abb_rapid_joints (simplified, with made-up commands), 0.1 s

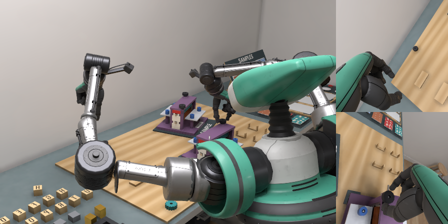R joints 145 18 -119 86 103 -109 138, 556 -138 954, 0 0 -100, 8 -100 0, 18, tips 16 24 124, 15 69 125, 7 45 63, -10 43 56, -22 41 51. L joints 125 70 -74 94 86 -87 19, 573 359 1050, 0 0 -100, -100 9 0, 19, tips 15 -23 124, 15 -70 126, 7 -44 74, -10 -40 66, -22 -39 60. Torso joints 123. Base. Camera -663 769 1566, 82 -45 -37, -47 -88 2
T_ROB_R: MoveAbsJ [145.1,18.5,-119.1,86.4,103.4,-108.5,138.4], v10, fine, tool0;
T_ROB_R: g_MoveTo 18.4;
T_ROB_R: Set_thumb [15.7,23.6,124.2];
T_ROB_R: Set_index [14.9,69.4,124.9];
T_ROB_R: Set_middle [6.7,44.6,63.4];
T_ROB_R: Set_ring [-10.0,42.8,56.3];
T_ROB_R: Set_little [-21.6,40.8,51.2];
T_ROB_L: MoveAbsJ [124.7,70.2,-74.4,94.3,86.2,-86.6,18.9], v10, fine, tool0;
T_ROB_L: g_MoveTo 18.5;
T_ROB_L: Set_thumb [14.8,-23.5,124.3];
T_ROB_L: Set_index [15.5,-70.5,125.6];
T_ROB_L: Set_middle [6.6,-43.5,73.7];
T_ROB_L: Set_ring [-10.1,-40.2,66.3];
T_ROB_L: Set_little [-21.6,-39.1,59.5];
Set_torso [123.2];
Set_base [0.0,0.0,0.0];

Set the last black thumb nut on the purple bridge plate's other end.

T_ROB_R: MoveAbsJ [146.8,18.4,-117.7,84.7,103.5,-110.6,135.4], v100, fine, tool0;
T_ROB_R: g_MoveTo 19.6;
T_ROB_R: Set_thumb [15.6,22.1,124.2];
T_ROB_R: Set_index [15.0,70.5,124.9];
T_ROB_R: Set_middle [6.7,42.6,71.4];
T_ROB_R: Set_ring [-10.0,41.8,60.3];
T_ROB_R: Set_little [-21.8,39.3,55.8];
T_ROB_L: MoveAbsJ [122.6,68.1,-75.1,92.6,85.3,-83.9,18.3], v100, fine, tool0;
T_ROB_L: g_MoveTo 25.4;
T_ROB_L: Set_thumb [14.9,-18.7,124.3];
T_ROB_L: Set_index [15.4,-75.1,125.5];
T_ROB_L: Set_middle [6.6,-43.7,73.3];
T_ROB_L: Set_ring [-10.2,-39.9,66.0];
T_ROB_L: Set_little [-21.0,-39.2,58.8];
Set_base [-0.1,0.0,0.0];
